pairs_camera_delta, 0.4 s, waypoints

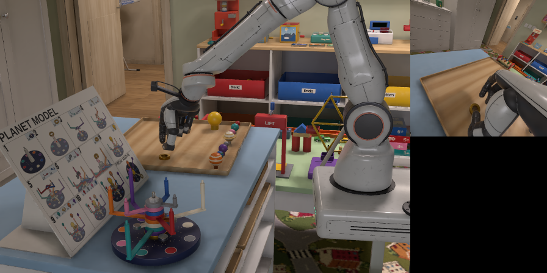R -126 33 1570, -23 94 25, -23 -30 93, 25, tips 23 34 155, 24 100 156, 9 62 105, -14 57 94, -30 56 85. Base. Camera 590, -2 -94 -33

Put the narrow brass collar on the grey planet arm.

position x=-1 y=-1 z=+2 rotation rx=+0.7 ry=+0.1 rz=+0.3 grip=+1 thumb thumb_x=+0 thumb_y=-1 thumb_z=-1 middle middle_x=+0 middle_y=+0 middle_z=+0 ring ring_x=+0 ring_y=+0 ring_z=+0 little little_x=+0 little_y=+0 little_z=-1 | base forward=+0 left=+0 turn_left=+0.0
